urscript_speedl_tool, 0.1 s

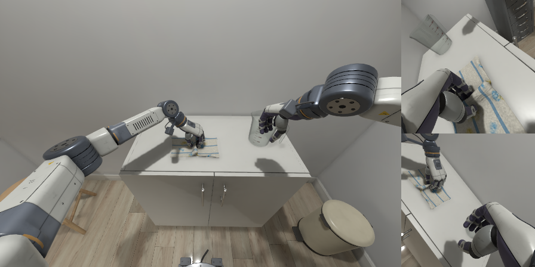R 219 318 338, 1 100 0, -34 0 94, 26, tips 15 26 125, 21 67 125, 4 68 125, -12 67 121, -28 70 109. L -27 514 471, 0 100 0, -100 0 -1, 14, tips 15 -30 125, 21 -58 125, 4 -60 125, -13 -60 121, -28 -62 109. Base. Head 0 43. Camera 580, 0 68 73, 100 0 0

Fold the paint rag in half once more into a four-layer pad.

speedl(in_tool([0.000, 0.000, 0.000, 0.00, 0.00, 0.00]), a=5) # right
rq_move(185) # right
set_thumb([0.000, 0.000, 0.000]) # right
set_index([0.000, 0.000, 0.000]) # right
set_middle([0.000, 0.000, 0.000]) # right
set_ring([0.000, 0.000, 0.000]) # right
set_little([0.000, 0.000, 0.000]) # right
speedl(in_tool([0.000, 0.001, -0.004, 0.00, 0.00, 0.00]), a=5) # left
rq_move(243) # left
set_thumb([-0.001, -0.017, 0.000]) # left
set_index([0.000, 0.011, 0.002]) # left
set_middle([0.000, 0.016, 0.000]) # left
set_ring([0.000, 0.015, 0.000]) # left
set_little([0.000, 0.017, 0.000]) # left
set_base([0.000, 0.000, 0.00])
set_head([0.00, 0.00])
